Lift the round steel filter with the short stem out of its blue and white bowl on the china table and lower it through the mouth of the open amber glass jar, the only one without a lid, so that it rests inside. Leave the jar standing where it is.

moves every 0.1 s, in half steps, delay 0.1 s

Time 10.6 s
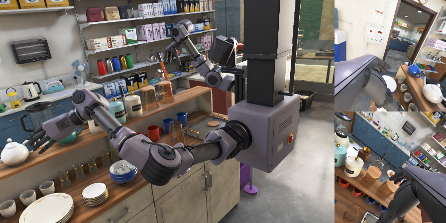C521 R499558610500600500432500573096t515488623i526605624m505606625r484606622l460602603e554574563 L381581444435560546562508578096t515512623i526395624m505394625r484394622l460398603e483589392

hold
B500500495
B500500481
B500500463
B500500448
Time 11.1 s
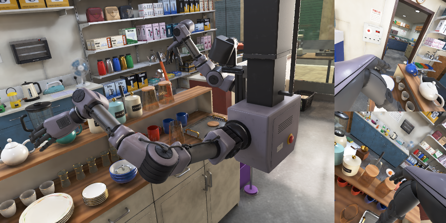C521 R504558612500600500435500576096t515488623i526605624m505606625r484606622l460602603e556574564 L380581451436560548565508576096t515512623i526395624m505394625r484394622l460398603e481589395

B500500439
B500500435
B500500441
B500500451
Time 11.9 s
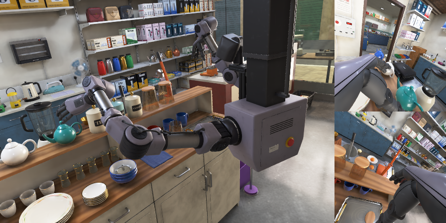C521 R541558631500600500457500590096t515488623i526605624m505606625r484606622l460602603e579574570 L379581507451560563582508556096t515512623i526395624m505394625r484394622l460398603e461589428

hold
hold
hold
Lr500501500
Lr502518501l501505503
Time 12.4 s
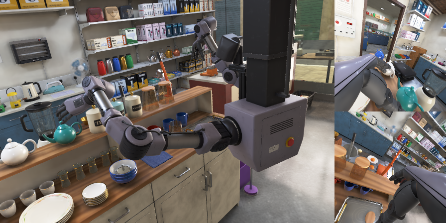C521 R540558630500600500456500590096t515488623i526605624m505606625r484606622l460602603e579574570 L379581506451560563582508556096t515512623i526395624m505394625r484394622l460398603e462589427

Lr504548490l507532506
Lr505563461l512559488
Lr503545449l511556462
Lr501519460l506531451
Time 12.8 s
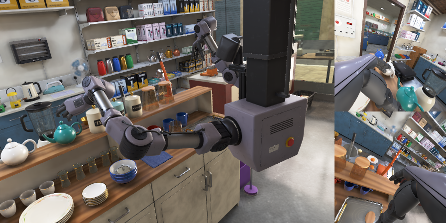C521 R540558630500600500456500590096t515488623i526605624m505606625r484606622l460602603e579574570 L379581506451560563582508556096t515512623i526395624m505394625r489452599l470445603e461589427

Lr500502479l501507467
Lr500500492l500501490
Lt500499500i500501500m500501500r500500495l500500497
L503504503497500500500t500496501i500504501m500505500
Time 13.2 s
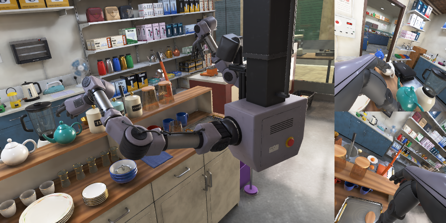C521 R540558630500600500456500590096t515488623i526605624m505606625r484606622l460602603e579574570 L379581506451560563582508556096t515512623i526395624m505394625r489460567l473463562e461589427

L507510507496502499500t500492501i499508501m500508500
L514520514491502497500t500490501i499510501m500510500
L520530520484504496500t500489500i499511500m500511500
L529542525479506493500t500489500i499510500m500511500
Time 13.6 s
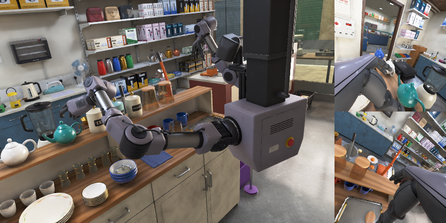C521 R540558630500600500456500590096t515488623i526605624m505606625r484606622l460602603e579574570 L381584508452564560583510555084t515503624i525405626m505403625r489460566l473463560e462588428

L538550529474508492500t500489500i499510500m500511500
L547556529470510490500t500489500i499510500m500511500
L551562528469510489500t500489500i499511500m500511500
L555568524467510488500t500489500i499511500m500512500
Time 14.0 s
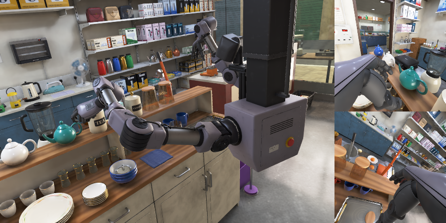C521 R540558630500600500456500590096t515488623i526605624m505606625r484606622l460602603e579574570 L390596514460578549587515547057t515490624i524417626m505417625r489460566l473463560e463582430

L555568518465510488500t500497500i500501500m500502500
L555570515465510488500t501486498i500506499m500506498r500500498l500500498
L555572512466508486500t500501500i500503500m500502500r500500501l500500499
L557576508466508486500t500499500m500504500r500500501l500500501
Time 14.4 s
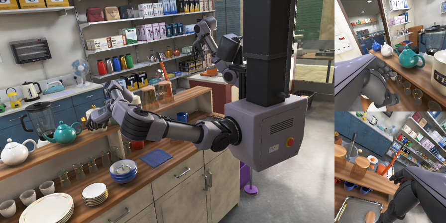C521 R540558630500600500456500590096t515488623i526605624m505606625r484606622l460602603e579574570 L402612517470591530591518537038t516478624i523425625m505425624r489460565l473463559e464575434

L555580504466508486500t500495499i500504499m500503500r500500501l500500501
L555584498466508486500t501481496i499509498m500508498r500500497l500500498
L554588494469508486500t499500500i500499500m500500501r500500499l500500499
L545584491473506488500m500498501l500500501
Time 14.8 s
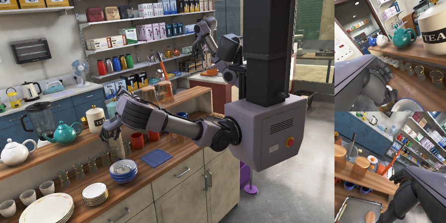C521 R540558630500600500456500590096t515488623i526605624m505606625r484606622l460602603e579574570 L415629517480598508595517528022t516469622i522432624m505431624r489460565l473463558e464569441

L539580488476504490500r500500502l500500502
L531564488482504493500t500505501m500498500r500500501l500500501
L524550490489502494500
L515534493493502496500
